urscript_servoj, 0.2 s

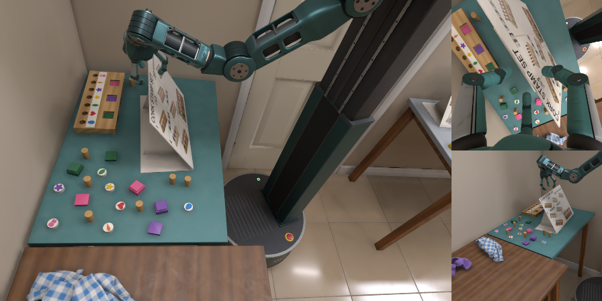R joints 14 43 72 -46 -95 -140, 548 -233 309, -21 -18 -96, -30 95 -11, 60, tips 0 -38 152, 33 19 153, -33 19 153. Torso joints 814. Base. Camera 705 562 919, -35 -54 -77, -91 37 16
servoj([0.2475, 0.7516, 1.2617, -0.7995, -1.6631, -2.4348])
rq_move(151)
set_thumb([0.000, -0.038, 0.152])
set_index([0.033, 0.019, 0.153])
set_middle([-0.033, 0.019, 0.153])
set_torso([0.814])
set_base([0.000, 0.000, 0.0000])

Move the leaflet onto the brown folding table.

servoj([0.2391, 0.7663, 1.1744, -0.8501, -1.5893, -2.4484])
rq_move(150)
set_thumb([0.000, -0.039, 0.153])
set_index([0.033, 0.020, 0.153])
set_middle([-0.033, 0.020, 0.153])
set_base([0.000, 0.000, 0.0001])
